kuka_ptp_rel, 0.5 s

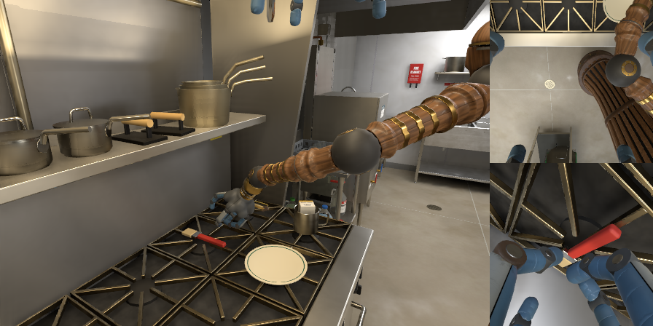R joints -10 74 113 80 132 36 46, 758 -677 1038, 40 -44 -80, 77 64 4, 35, tips 0 -28 179, 6 0 165, 0 27 179, -80 0 179. L joints -1 124 -85 53 -64 113 -29, 669 -121 1731, 0 0 -100, 0 -100 0, 195, tips 0 110 179, 110 0 179, 0 -110 179, -110 0 179. Torso joints 607. Camera 917 374 1629, -22 -93 -31, -97 23 0

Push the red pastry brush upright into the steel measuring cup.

R: PTP_REL {A1 -0.60, A2 -4.15, A3 -3.04, A4 -5.08, A5 5.64, A6 -3.38, A7 -3.64}
R: GRIP(35.3)
R: SET_index({index_x -15.5, index_y 0.0, index_z -15.8})
L: PTP_REL {A1 0.04, A2 0.02, A3 0.03, A4 0.10, A5 0.03, A6 -0.02, A7 0.08}
